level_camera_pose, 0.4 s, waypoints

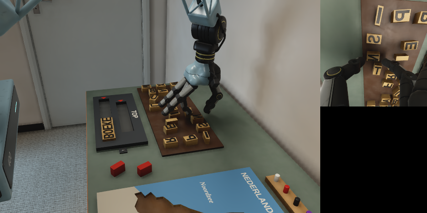R 135 481 828, -4 100 0, -97 -4 -22, 43, tips 0 -35 176, 30 125 157, 0 32 178, -30 122 159. Camera 536, 0 50 87, 100 -1 0
R534620457496600500403496478043t500500500i500500500m500500500r500500500

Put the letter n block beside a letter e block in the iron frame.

R534626457496600500403496478044r500503498
